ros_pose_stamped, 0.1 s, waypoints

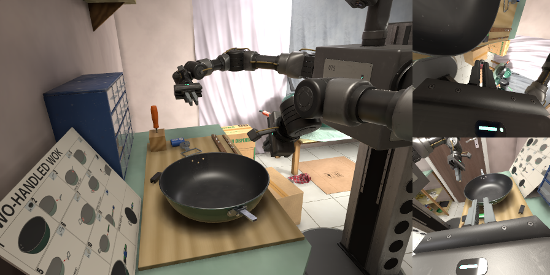R 589 -227 248, -10 96 -28, 99 11 0, 12. L 415 85 172, 0 -76 -66, -15 -65 75, 7. Base. Camera 700 729 475, -15 -92 -36, -98 18 -5
right_pose: {position: {x: 0.5892, y: -0.2265, z: 0.2480}, orientation: {x: -0.534, y: -0.595, z: -0.403, w: 0.446}}
right_gripper: {position: 0.0119}
left_pose: {position: {x: 0.4153, y: 0.0849, z: 0.1721}, orientation: {x: 0.907, y: -0.067, z: 0.033, w: 0.414}}
left_gripper: {position: 0.0069}
base: {forward: 0.0000, left: 0.0000, turn_left: 0.000}

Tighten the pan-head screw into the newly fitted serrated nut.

right_pose: {position: {x: 0.5893, y: -0.2266, z: 0.2478}, orientation: {x: -0.534, y: -0.595, z: -0.402, w: 0.446}}
left_pose: {position: {x: 0.4146, y: 0.1417, z: 0.1721}, orientation: {x: 0.860, y: -0.187, z: 0.117, w: 0.459}}
left_gripper: {position: 0.0000}
base: {forward: -0.0001, left: 0.0000, turn_left: 0.001}
